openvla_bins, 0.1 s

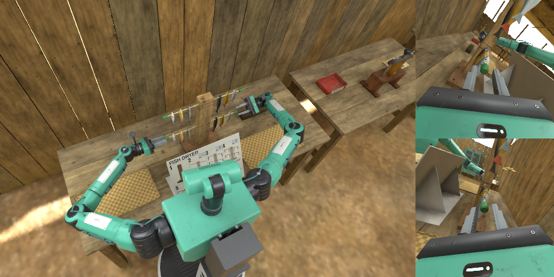R 182 -166 1664, -88 36 -31, -37 -93 -3, 32. L -242 6 1514, 88 -36 31, 45 46 -77, 32. Base. Camera 1481, 8 -54 -84

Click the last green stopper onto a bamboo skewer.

132 127 118 128 128 128 73 123 129 126 128 128 128 74 128 128 128
